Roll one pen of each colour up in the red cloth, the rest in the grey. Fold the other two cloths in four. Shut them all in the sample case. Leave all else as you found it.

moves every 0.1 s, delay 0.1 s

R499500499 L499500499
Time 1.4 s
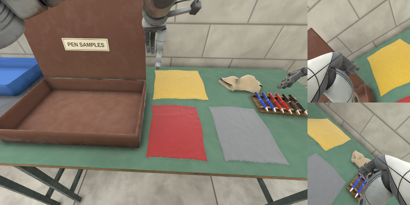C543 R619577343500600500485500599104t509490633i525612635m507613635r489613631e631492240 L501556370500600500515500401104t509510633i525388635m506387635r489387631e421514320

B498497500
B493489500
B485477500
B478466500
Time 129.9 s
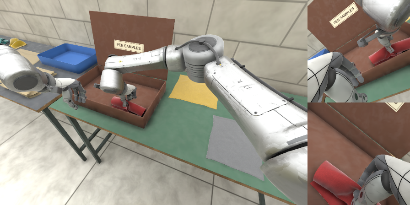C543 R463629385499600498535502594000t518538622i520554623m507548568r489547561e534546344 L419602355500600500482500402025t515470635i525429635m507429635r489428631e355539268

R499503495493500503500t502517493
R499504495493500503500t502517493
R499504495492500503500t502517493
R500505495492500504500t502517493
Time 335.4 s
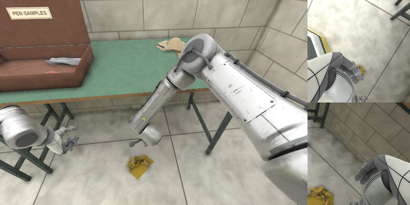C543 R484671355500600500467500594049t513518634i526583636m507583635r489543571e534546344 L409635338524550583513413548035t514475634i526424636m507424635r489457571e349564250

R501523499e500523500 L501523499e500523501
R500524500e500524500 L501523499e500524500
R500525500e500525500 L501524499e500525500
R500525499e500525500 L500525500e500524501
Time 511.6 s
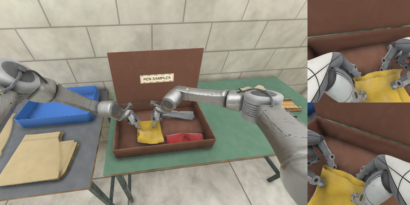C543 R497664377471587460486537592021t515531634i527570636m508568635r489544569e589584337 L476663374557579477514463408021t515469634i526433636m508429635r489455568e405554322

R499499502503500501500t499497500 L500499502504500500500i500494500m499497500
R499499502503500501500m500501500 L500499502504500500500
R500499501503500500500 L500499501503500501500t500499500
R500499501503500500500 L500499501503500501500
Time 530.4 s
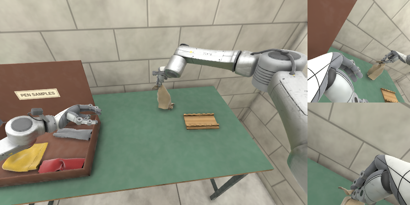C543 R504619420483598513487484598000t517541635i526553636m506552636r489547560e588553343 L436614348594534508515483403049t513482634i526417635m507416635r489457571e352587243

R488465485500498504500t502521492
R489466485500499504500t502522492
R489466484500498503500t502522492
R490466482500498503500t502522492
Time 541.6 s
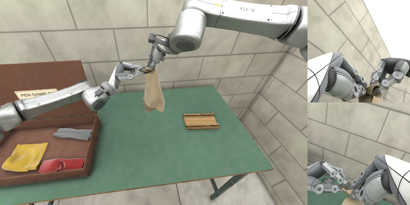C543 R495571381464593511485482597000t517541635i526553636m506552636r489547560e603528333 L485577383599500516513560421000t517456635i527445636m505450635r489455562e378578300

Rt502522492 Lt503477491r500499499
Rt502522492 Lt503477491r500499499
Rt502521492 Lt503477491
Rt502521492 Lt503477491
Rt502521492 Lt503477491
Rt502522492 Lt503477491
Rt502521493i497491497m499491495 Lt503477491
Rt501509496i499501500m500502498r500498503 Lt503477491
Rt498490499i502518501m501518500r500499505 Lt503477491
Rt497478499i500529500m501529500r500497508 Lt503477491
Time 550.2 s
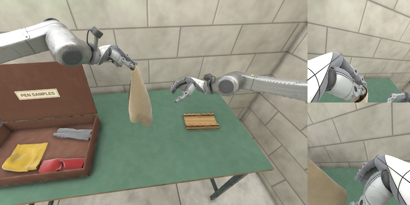C543 R523606378427567488484500599049t513518634i525584635m507583635r489543571e634558310 L476569378575564512516500401000t517456635i527445636m505451634r489454560e371540297

Lt503478491
Lt503478491
Lt503478491
Lt503478491
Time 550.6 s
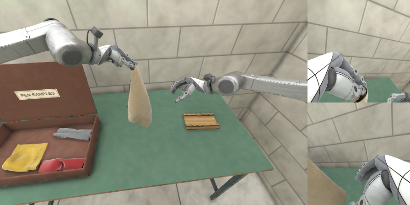C543 R523606378427567488484500599049t513518634i525584635m507583635r489543571e634558310 L476569378575564512516500401000t517456635i527445636m505451634r489454560e371540297

Lt503478491
Lt503478491
Lt503478491
Lt503478491
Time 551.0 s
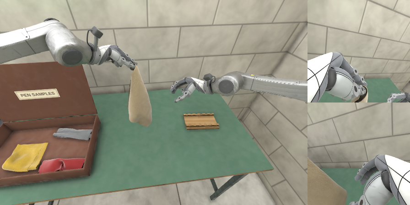C543 R523606378427567488484500599049t513518634i525584635m507583635r489543571e634558310 L476569378575564512516500401000t517456635i527445636m505451634r489454560e371540297

Lt503478491
Lt503478491
L500501498499499500500t503478491
L500501498498496502500t503478491
L500501497497492504500t503478491
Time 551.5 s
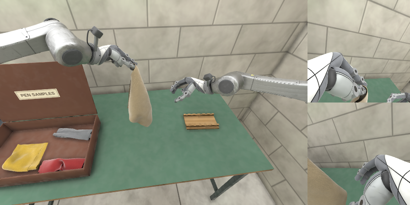C543 R523606378427567488484500599049t513518634i525584635m507583635r489543571e634558310 L476569378575564512517500401000t517456635i527445636m505451634r489454560e371540297

L500500496495489505500t503478491
L499501496494487505500t503478491
L499501496494487506500t503477491
L499501496494487507500t503477491
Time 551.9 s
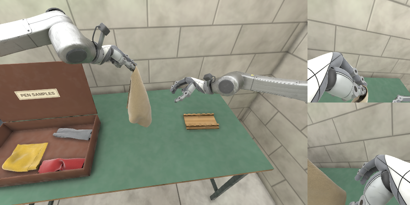C543 R523606378427567488484500599049t513518634i525584635m507583635r489543571e634558310 L476570377569570518531494405000t517456635i527445636m505451634r489454560e374535299

L499501496494486507500t503477491
L499501496494486507500t503477491
L499501496494487506500t503477490
L500501496494487506500t503477491
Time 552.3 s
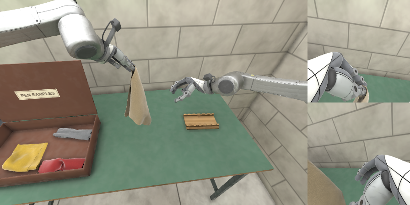C543 R523606378427567488484500599049t513518634i525584635m507583635r489543571e634558310 L475570376558577525550490414000t517456635i526445636m505452634r489454560e380529303

L500501496494487507500t503477491
L500501496494486507500t503477491
L500501496494486507500t503477491
L500501496494487506500t503477491
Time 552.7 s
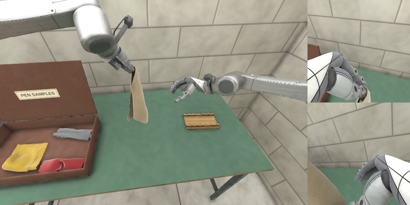C543 R523606378427567488484500599049t513518634i525584635m507583635r489543571e634558310 L474571375547584528566487426000t517456635i526446636m505452634r489454560e388524308

L499502497494487506500t503477491
L499502497494487506500t503477491
L499502497494487507500t503477491
L500502497494487507500t503477491
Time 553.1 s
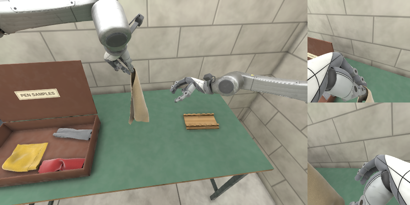C543 R523606378427567488484500599049t513518634i525584635m507583635r489543571e634558310 L474572374534590528580488442000t517457635i526446636m505452634r489454560e398520313

L500502497494486506500t503477491
L499502497494486506500t503477491e526491507
Re499498501 L499502497494487506500t503477491e526485504
L499501497494487506500t503477491e527484503
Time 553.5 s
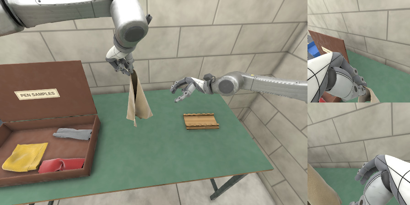C543 R523606378427567488484500599049t513518634i525584635m507583635r489543571e634558310 L473573373520595524591491460000t517457635i526446636m505452634r489454560e408517317

L499501497494487506500t503477491e528485503
L499502497494487506500t503477491e527487502
L499502498495489505500t503477491e525488501
L499502498496491504500t503477491e521490500
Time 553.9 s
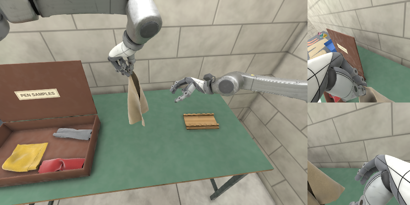C543 R523606378427567488484500599049t513518634i525584635m507583635r489543571e634557311 L472573372508598518598496479000t517457635i526446636m505452634r489454560e419510318

L498501498497493503500t503477491
L498500498498495502500t503477491e511495500
R499500499 L499501499499498501500t503477491
Lt503477491
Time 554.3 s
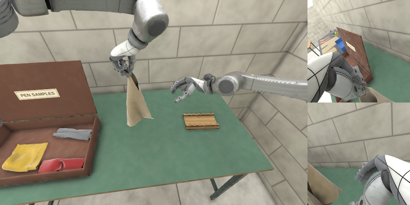C543 R523606378427567488484500599049t513518634i525584635m507583635r489543571e634557311 L472574372502599514599500490000t517457635i526446636m505452634r489454560e426507318

Lt503477491
Lt503477491
Lt503477491
L499500498t503477491
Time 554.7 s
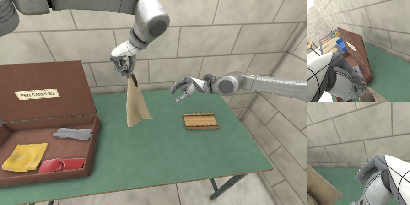C543 R523606378426567488484500599049t513518634i525584635m507583635r489543571e634557311 L472574372501599514599500490000t517457635i526446636m505452634r489454560e426507318

L498500498t503477491
Lt503477491
L498500499t503477491
Lt503477491
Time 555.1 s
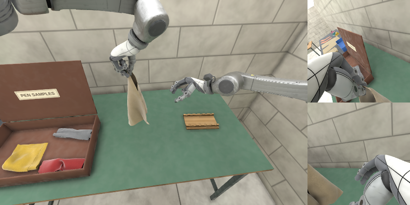C543 R523606378426567488484500599049t513518634i525584635m507583635r489543571e634557311 L471574372502599514599500490000t517457635i526446636m505452634r489454560e426507318

Lt503477491
Lt503477491
Lt503477491
Lt503477491
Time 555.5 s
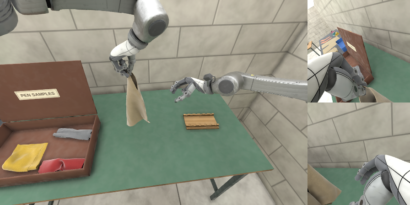C543 R523606378427567488484500599049t513518634i525584635m507583635r489543571e634558311 L471574372502599514599500490000t517457635i526446636m505452634r489454560e426507318

Lt503477491
Lt503477491
Lt503477491
Lt503477491
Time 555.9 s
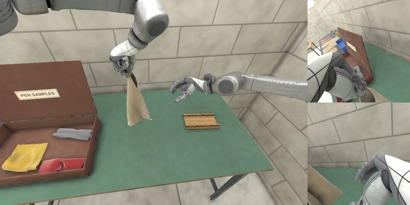C543 R523606378427567488484500599049t513518634i525584635m507583635r489543571e634557311 L471574372501599514599500490000t517457635i526446636m505452634r489454560e426507318

Lt503477491
Lt503477491
Lt503477491
Lt503477491
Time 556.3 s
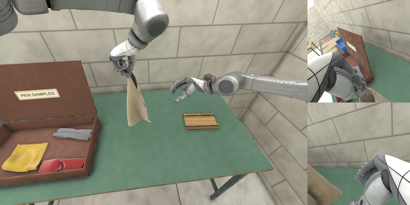C543 R523606378427567488484500599049t513518634i525584635m507583635r489543571e634557311 L471574372501599514599500490000t517457635i526446636m505452634r489454560e426507318

Lt503477491
Lt503477491
Lt503477491
Lt503477491
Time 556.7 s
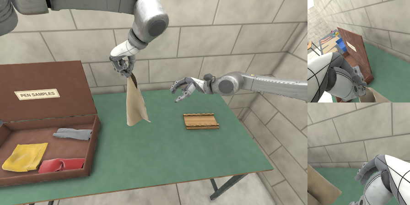C543 R523606378427567488484500599049t513518634i525584635m507583635r489543571e634557311 L471574372501599514599500490000t517457635i526446636m505452634r489454560e426507318

Lt503477491
Lt503477491
Lt503477491
Lt503477491
Lt503477491
